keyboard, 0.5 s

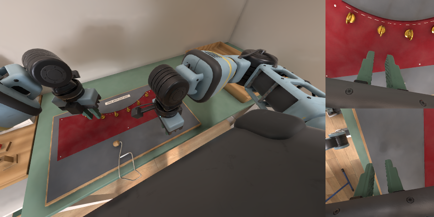R 13 371 182, 1 100 -1, -46 1 89, 21. L -268 356 231, 0 100 2, 99 0 10, 21. Base. Camera 447, 0 80 60, 100 0 0

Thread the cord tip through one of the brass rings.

R> a108 f10 s55 L> a76 r5 s57 e21
